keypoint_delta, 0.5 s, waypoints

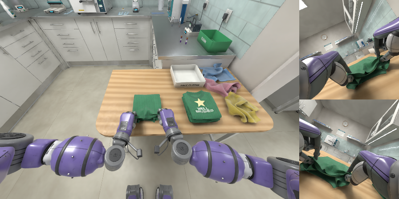R 50 473 274, -23 73 64, -3 -66 75, 0, tips 16 39 123, 17 54 124, 7 45 63, -10 43 56. L -75 476 259, 19 74 65, 3 66 -75, 0, tips 16 -38 123, 16 -54 124, 7 -45 63, -10 -43 56. Base. Head 0 52. Camera 1312, 0 78 62, 100 0 0

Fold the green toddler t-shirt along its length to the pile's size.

R500483510500505493500506494t501506498i501495498m500500500r500499500 L499483514500504492500506493t500492497i501508497m500500500r500500500 B500500500
